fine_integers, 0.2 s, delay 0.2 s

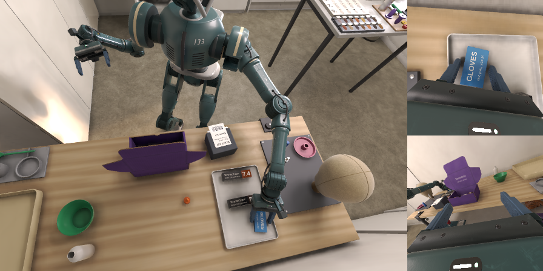R 294 -356 201, 79 61 -7, 60 -79 -14, 110. L 678 503 21, 57 12 -82, 20 -98 0, 65. Base. Camera 796 211 853, -45 -4 -89, -26 96 9
29374,-35577,20100,-19095,-5106,-16975,11000,67847,50314,2093,-29205,-2965,-9279,6451,0,0,0

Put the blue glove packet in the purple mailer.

29364,-35585,20100,-19091,-5107,-16976,11000,67846,50302,2106,-29200,-2955,-9278,4736,2,20,0
